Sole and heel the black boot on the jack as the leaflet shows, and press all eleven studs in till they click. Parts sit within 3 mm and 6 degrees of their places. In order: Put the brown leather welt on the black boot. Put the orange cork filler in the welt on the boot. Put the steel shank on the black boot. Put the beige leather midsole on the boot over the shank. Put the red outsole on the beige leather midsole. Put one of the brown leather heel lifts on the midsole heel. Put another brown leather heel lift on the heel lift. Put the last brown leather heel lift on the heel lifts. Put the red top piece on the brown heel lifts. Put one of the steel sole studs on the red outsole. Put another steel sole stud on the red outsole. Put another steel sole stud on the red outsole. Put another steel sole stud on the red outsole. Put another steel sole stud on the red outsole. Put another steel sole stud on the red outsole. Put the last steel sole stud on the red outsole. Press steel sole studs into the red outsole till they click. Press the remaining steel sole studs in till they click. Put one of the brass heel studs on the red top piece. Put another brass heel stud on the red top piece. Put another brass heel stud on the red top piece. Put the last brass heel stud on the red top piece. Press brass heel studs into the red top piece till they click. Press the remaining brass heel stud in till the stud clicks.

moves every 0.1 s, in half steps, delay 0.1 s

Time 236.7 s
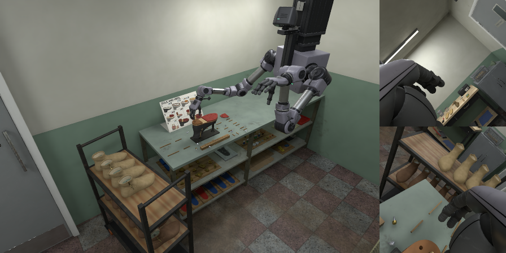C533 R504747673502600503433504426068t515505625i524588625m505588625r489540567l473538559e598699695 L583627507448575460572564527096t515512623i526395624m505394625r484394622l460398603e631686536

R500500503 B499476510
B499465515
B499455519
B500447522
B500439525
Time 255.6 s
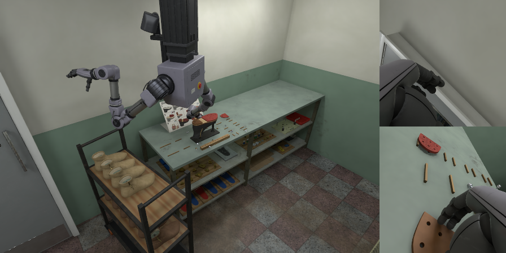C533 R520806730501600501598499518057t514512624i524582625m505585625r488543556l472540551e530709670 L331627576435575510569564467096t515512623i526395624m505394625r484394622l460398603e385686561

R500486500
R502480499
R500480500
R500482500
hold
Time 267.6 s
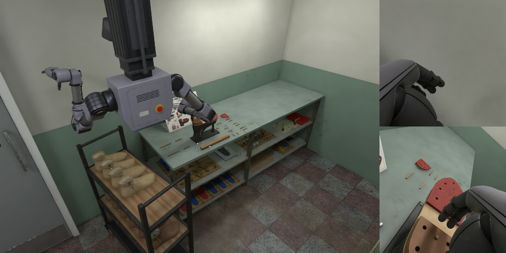C533 R504753678502600500583498556067t515505625i524588625m505587625r489540566l473537559e523696592 L288627588447575540545564438096t515512623i526395624m505394625r484394622l460398603e328686550

R500476500
hold
hold
hold
hold
R520498490500498500500t500497500i500503500m500503500
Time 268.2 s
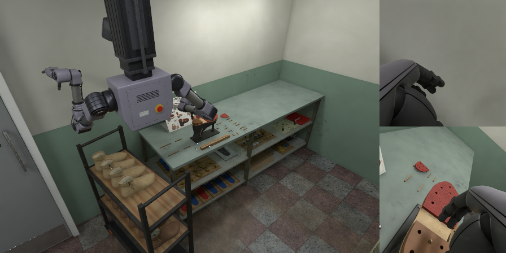C533 R504750678502600500583498556067t515506625i524588625m505587625r489540566l473537559e525694593 L287627588447575540545564438096t515512623i526395624m505394625r484394622l460398603e328686550

R541496481500496500500t500494500i501506500m500507500
R567498472500496500500t500491500i501509500m500510500
R578506463500494503500t500491500i501509500m500509500
R586528457500494503500
R589552458498494504500i500502500
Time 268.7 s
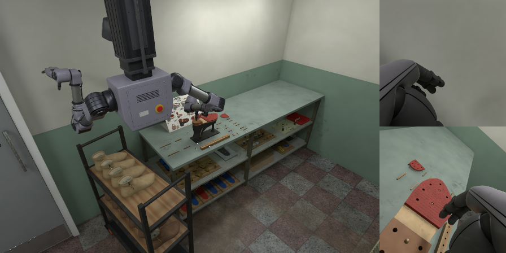C533 R516751672502600501581498559085t515497625i525597626m505597626r489540566l473537559e542674595 L287627588447575540545564438096t515512623i526395624m505394625r484394622l460398603e328686550

R581576458498496504500
R575588463498496501500
R565598466500496500500
R558602471501496502500
R549594475501496502500
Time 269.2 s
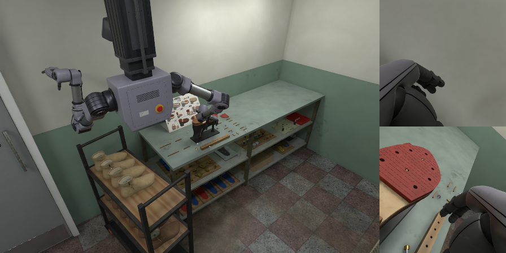C533 R537769663500600499578501562089t515494625i525599626m505599626r489540566l473537559e544673585 L288627588447575540545564438096t515512623i526395624m505394625r484394622l460398603e328686550

R540580480
R528562484502498499500
R520546487502498499500
R511524494
R504508499
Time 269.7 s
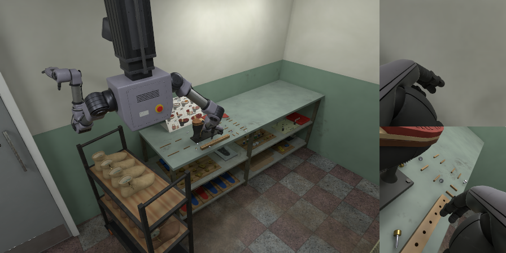C533 R547789657499600500576501565089t515494625i525599626m505599626r489540566l473537559e534689578 L287627588447575540545564438096t515512623i526395624m505394625r484394622l460398603e328686550

hold
hold
hold
B498499501
B495496504
B492493507
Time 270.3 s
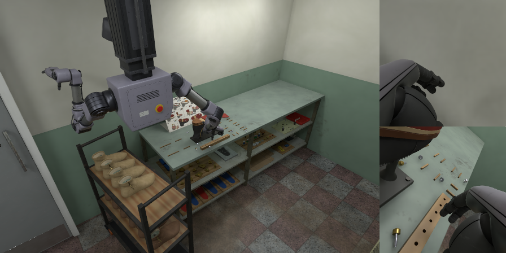C533 R547789657499600500576501565089t515494625i525599626m505599626r489540566l473537559e535689578 L288627587447575539545564438096t515512623i526395624m505394625r484394622l460398603e328686549

B489490510
R500500500 B485487513
B481484516
B478481518
B475478521
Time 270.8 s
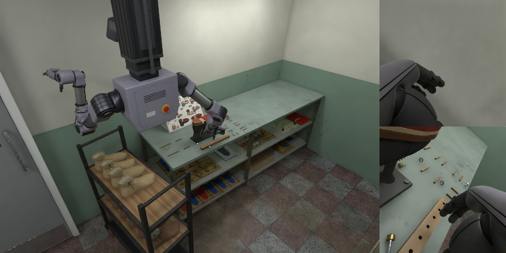C533 R551789660499600500573501568089t515494625i525599626m505599626r489540566l473537559e540689579 L295627579446575537548564440096t515512623i526395624m505394625r484394622l460398603e335686544

B472476524
B470474527
B467471529
B463467532
B460464534
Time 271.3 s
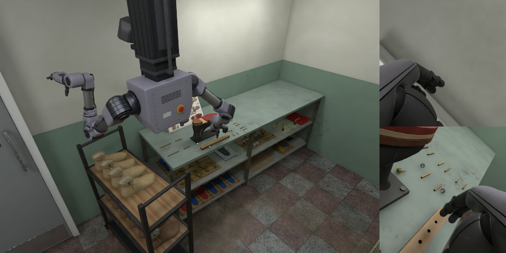C533 R559789667499600500566500575089t515494625i525599626m505599626r489540566l473537559e558689586 L313627560442575531554564445096t515512623i526395624m505394625r484394622l460398603e358686528

B458462536
B456461538
B454459540
B452457542
B450455544
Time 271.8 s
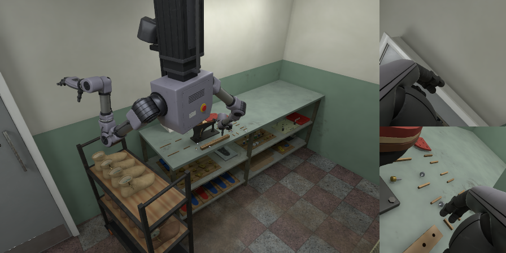C533 R568789676499600500556501583089t515494625i525599626m505599626r489540566l473537559e575689595 L337627540439575524560564452096t515512623i526395624m505394625r484394622l460398603e383686515

B449454545
B447452547
B445450548
B444449548
B443448550
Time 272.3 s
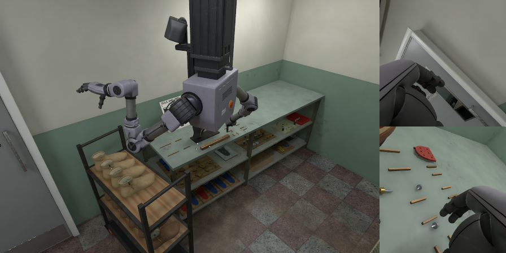C533 R579789690500600500542500591089t515494625i525599626m505599626r489540566l473537559e599689611 L373628518436575514567564463096t515512623i526395624m505394625r484394622l460398603e422686500

B442446552
B441446552
B441446552
B441446552
B440445552
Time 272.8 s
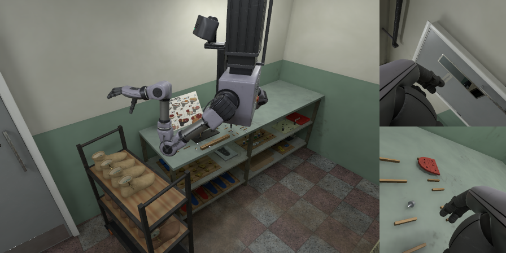C533 R588789709499600500522500597089t515494625i525599626m505599626r489540566l473537559e625689638 L422627499434575500573564477096t515512623i526395624m505394625r484394622l460398603e477686492

B441446551
B442447551
B443448551
B442447551
B444449549
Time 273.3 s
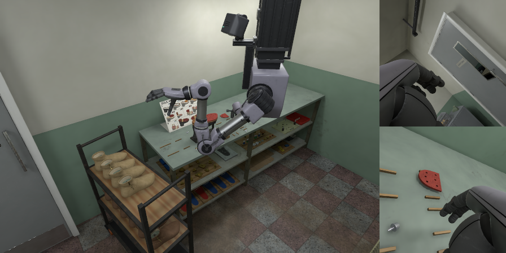C533 R592789727500600500506500600089t515494625i525599626m505599626r489540566l473537559e640689660 L464627491435575489576564490096t515512623i526395624m505394625r484394622l460398603e515686493

B446450548
B447451547
B448453546
B449455544
B451456543
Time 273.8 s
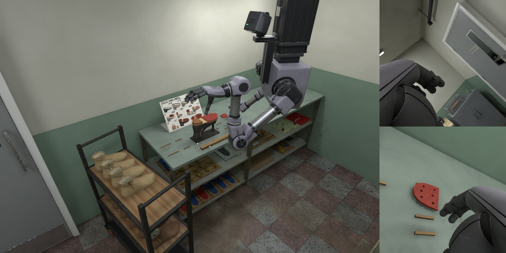C533 R594789745500600500489500599089t515494625i525599626m505599626r489540566l473537559e652689687 L507628491438575478577564503096t515512623i526395624m505394625r484394622l460398603e558686501

B451456542
B454459540
B456461538
B459463536
B461465534
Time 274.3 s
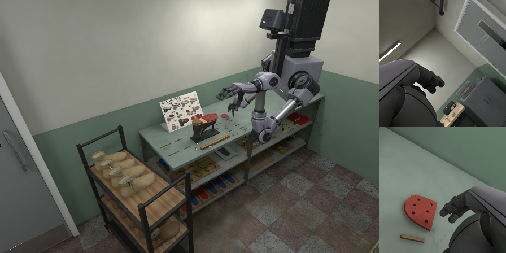C533 R593789761500600499473500596089t515494625i525599626m505599626r489540566l473537559e660689716 L547627497442575469575564515096t515512623i526395624m505394625r484394622l460398603e599686517

B464468531
B467471528
B470474526
B473477523
B476479521
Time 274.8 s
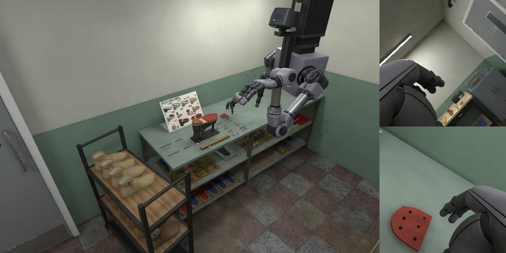C533 R591789771500600499465501594089t515494625i525599626m505599626r489540566l473537559e662689730 L570627503445575464574564522096t515512623i526395624m505394625r484394622l460398603e617686527

B479482518
B482484516
B485487513
B489491509
B492494506
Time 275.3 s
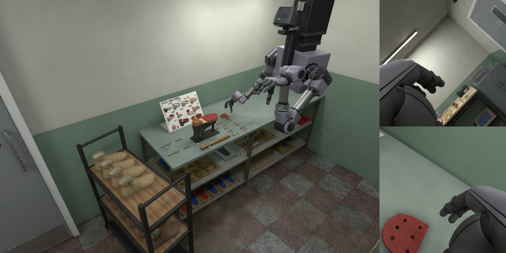C533 R589789777500600499459500591089t515494625i525599626m505599626r489540566l473537559e662689741 L583628508447575460572564526096t515512623i526395624m505394625r484394622l460398603e631686536

hold
hold
hold
hold
hold
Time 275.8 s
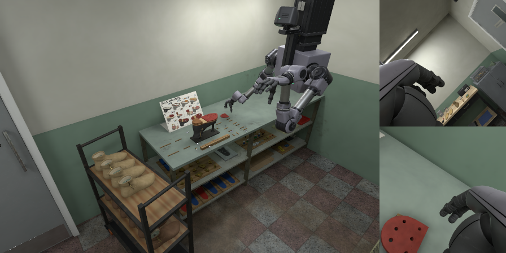C533 R589789777500600499459501591089t515494625i525599626m505599626r489540566l473537559e662689743 L585627509448575460572564526096t515512623i526395624m505394625r484394622l460398603e633686537

R491516494
R483532488
R482534483
R487524490
R493512498
